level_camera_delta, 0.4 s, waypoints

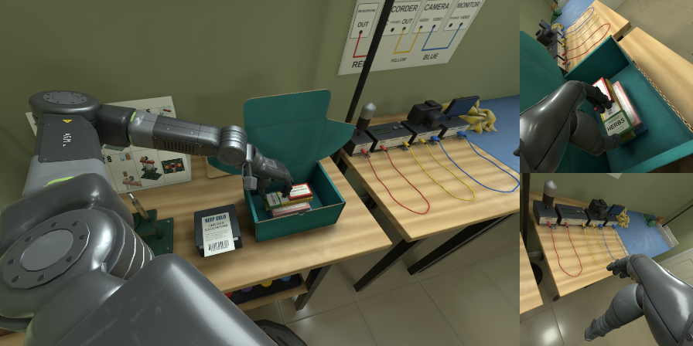R 442 249 241, 0 100 -1, 61 0 79, 96, tips 15 -12 123, 21 106 124, 4 106 125, -13 107 122, -28 104 102. L 41 500 388, 0 100 0, -97 0 -25, 44, tips 15 -18 125, 24 -77 126, 7 -77 125, -10 -42 56, -22 -42 51. Base. Head 37 46. Camera 595, 0 73 69, 100 0 0

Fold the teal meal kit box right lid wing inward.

R500500500 L538429471500500500515t500508500i500493500m500493500r500501508l500502506 B500500500 E499500
